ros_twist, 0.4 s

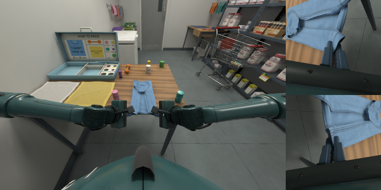R 413 -57 20, 60 44 -67, 75 1 67, 5. L 415 58 20, 60 -44 -66, -74 0 -67, 6. Base. Head 0 42. Camera 113 0 409, 74 0 -67, 0 -100 0

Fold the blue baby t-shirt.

right_twist: {linear: {x: -0.002, y: 0.000, z: 0.009}, angular: {x: 0.00, y: 0.00, z: 0.00}}
right_gripper: {position: 0.000}
left_twist: {linear: {x: -0.002, y: 0.000, z: 0.009}, angular: {x: 0.00, y: 0.00, z: 0.00}}
left_gripper: {position: 0.006}
cmd_vel: {linear: {x: 0.000, y: 0.000}, angular: {z: 0.000}}
head: {pan: 0.00, tilt: 0.00}
